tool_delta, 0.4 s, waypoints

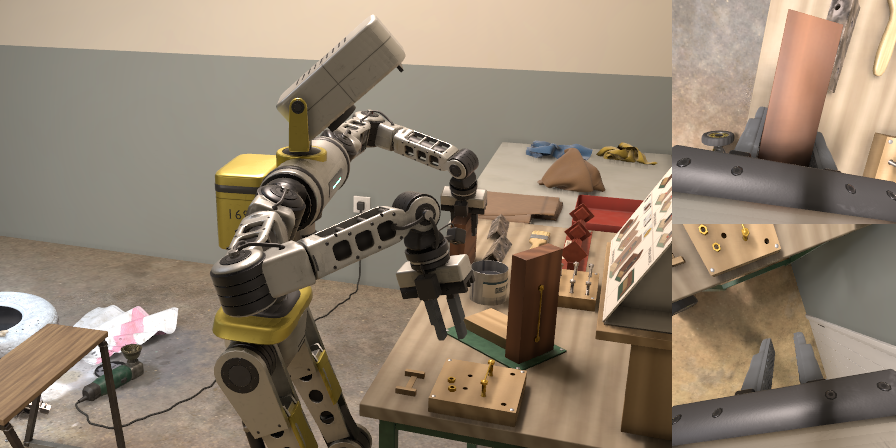R 184 614 1213, 30 95 -7, 85 -30 -43, 24. L 333 739 2041, 12 94 33, 94 0 -33, 38. Base. Camera 1667, 0 33 94, 100 0 0

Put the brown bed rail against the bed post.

R500500500 L509501471500499501463 B500500500
